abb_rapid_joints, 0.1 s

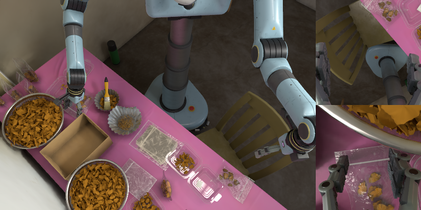R joints -24 38 94 13 -57 -125, 280 -537 22, 24 -33 -91, -67 -73 9, 60. L joints 52 0 61 0 -113 0, 614 241 308, 0 0 -100, 0 -100 0, 104. Torso joints 575. Camera 786 -151 1081, -43 2 -90, 6 100 0
T_ROB_R: MoveAbsJ [-23.9,38.3,93.5,13.3,-56.8,-124.9], vmax, fine, tool0;
T_ROB_R: g_MoveTo 59.5;
T_ROB_L: MoveAbsJ [52.4,0.0,61.2,0.0,-113.2,-0.1], vmax, fine, tool0;
T_ROB_L: g_MoveTo 104.0;
Set_torso [574.9];

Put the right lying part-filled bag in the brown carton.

T_ROB_R: MoveAbsJ [-23.5,37.6,92.5,12.8,-56.2,-125.4], vmax, fine, tool0;
